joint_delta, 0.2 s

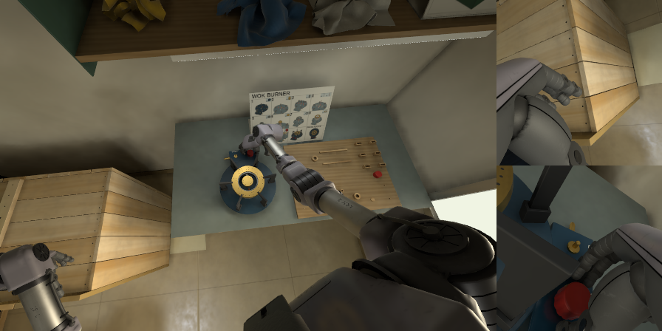R joints 28 7 48 38 -59 -67, 559 -258 58, -3 -3 -100, 64 76 -4, 47, tips 15 16 124, 23 78 125, 5 78 125, -11 40 66, -27 38 59. L joints 12 37 99 23 -105 0, 410 524 292, -54 21 -81, -84 -13 52, 96, tips 15 12 123, 26 -105 124, 5 -106 125, -16 -106 122, -40 -102 103. Torso joints 786. Base. Camera 208 -29 943, 31 -19 -93, -53 -85 0

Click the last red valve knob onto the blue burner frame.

R486501543491477521501t500500500i500500500m500501500r500500499l500500500 B500500500
